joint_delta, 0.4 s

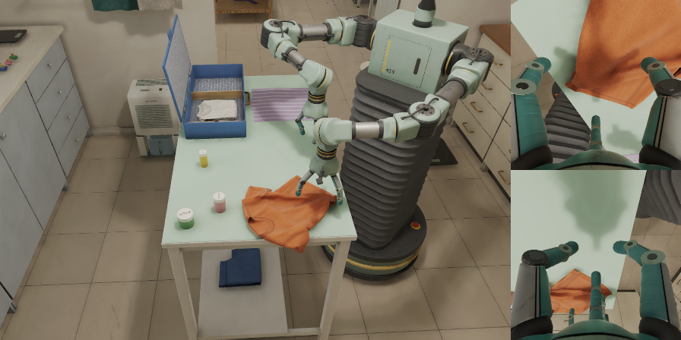R joints 97 37 -103 117 -118 96 126, 435 -149 947, 0 0 -100, -26 97 0, 59, tips 0 -38 147, 33 19 147, -33 19 147. L joints 83 3 -86 51 -132 107 -22, 620 23 908, 0 0 -100, 81 -58 0, 140, tips 0 78 146, 67 -39 146, -68 -39 147. Torso joints 376. Base. Camera 1491 515 1855, -56 -50 -66, -67 75 -1

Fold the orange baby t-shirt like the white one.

Rt500500500i500500500m500500501 L475489498471498471496500i500500500m500500500 B500500500
